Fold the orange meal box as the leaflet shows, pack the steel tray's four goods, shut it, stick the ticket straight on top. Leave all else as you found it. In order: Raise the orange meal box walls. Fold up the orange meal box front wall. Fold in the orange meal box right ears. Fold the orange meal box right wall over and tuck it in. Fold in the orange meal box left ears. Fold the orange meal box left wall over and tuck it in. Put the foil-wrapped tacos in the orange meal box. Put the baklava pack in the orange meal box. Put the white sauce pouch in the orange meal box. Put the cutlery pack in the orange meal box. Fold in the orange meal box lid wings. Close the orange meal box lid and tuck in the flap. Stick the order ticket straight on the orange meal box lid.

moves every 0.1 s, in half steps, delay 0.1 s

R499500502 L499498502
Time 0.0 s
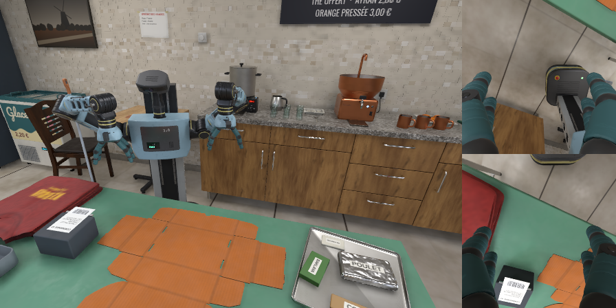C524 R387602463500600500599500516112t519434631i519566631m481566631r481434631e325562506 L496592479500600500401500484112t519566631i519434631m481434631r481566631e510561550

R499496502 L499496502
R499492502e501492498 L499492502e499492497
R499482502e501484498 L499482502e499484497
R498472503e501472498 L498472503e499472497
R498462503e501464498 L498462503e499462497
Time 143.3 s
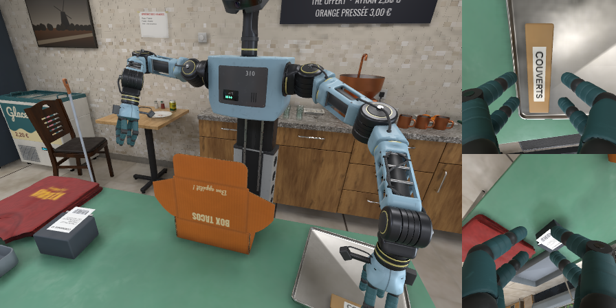C524 R406579452485594469558483420028t518478631i519522631m481522631r481478631e401517544 L583632338500600501546499589053t519534631i519466631m481466631r481534631e598546406

L505540503
L502530504
L501520503
hold
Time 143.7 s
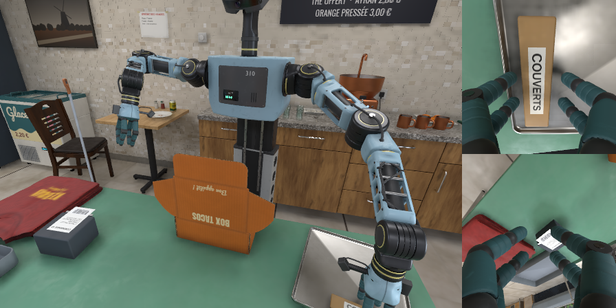C524 R406579451485594469558483421028t518478631i519522631m481522631r481478631e401516544 L584640338500600500545500589053t519534631i519466631m481466631r481534631e594550406

hold
L499502502t500495500i500505500m500505500r500495500
hold
Lt500495500m500505500
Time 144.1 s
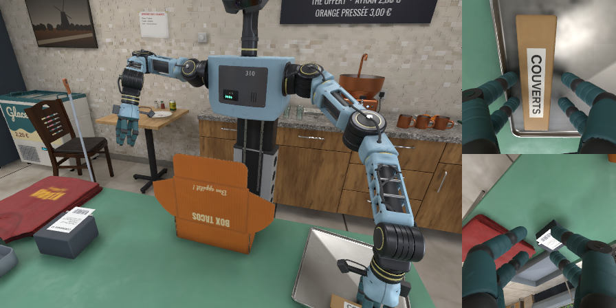C524 R406579452485594469558482421028t518478631i519522631m481522631r481478631e401517544 L584641338500600500545500589052t519534631i519466631m481466631r481534631e593551406

Lt500495500i500505500m500505500r500495500
Lt500495500i500505500m500505500r500495500
Lt500495500i500505500m500505500r500495500
Lt500495500i500505500m500506500r500495500
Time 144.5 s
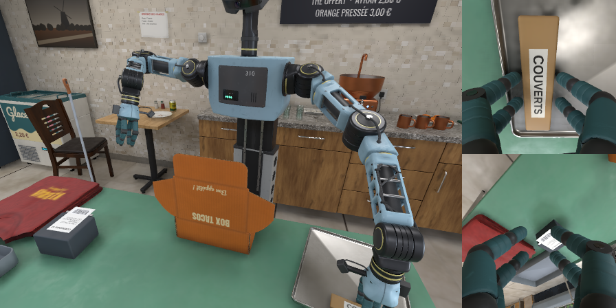C524 R406579452485594469558482421028t518478631i519522631m481522631r481478631e401517544 L584641338501600500545500589040t519527631i519471631m481472631r481529631e593551406

Lt500499500i500505500r500494500
Lt500499500i500502500m500502500r500498500
Lt500495499i500508498m500508498r500492498
Lt500490497i500514496m500515496r500486496
Lt500488496i500518494m500518494r500482494
Lt500489497i500517495r500483495
hold
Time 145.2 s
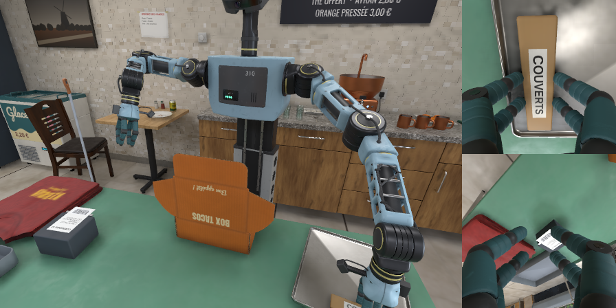C524 R406579452485594469558482421028t518478631i519522631m481522631r481478631e401517544 L584641338501600500545500589034t519524630i519474631m481475631r481525631e593551406

hold
L502488504
L502468504
L499426506e550452503
L492386516
